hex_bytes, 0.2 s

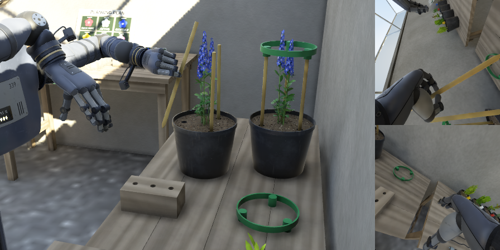R -228 331 865, 0 100 0, 92 0 -39, 96, tips 15 -12 123, 21 106 124, 4 106 125, -13 107 122, -28 104 102. L -13 321 1205, 95 29 -6, -2 25 97, 1, tips 17 -34 107, 19 -57 108, 7 -44 64, -10 -42 57, -22 -41 52. Base. Camera 686, 0 37 93, 100 0 0

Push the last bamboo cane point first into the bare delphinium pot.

80080080080080080000080080080080080080080080080080080080080080080073D98677B8C574A8B5FFF800800800800800800800800800800800800800800800800800800
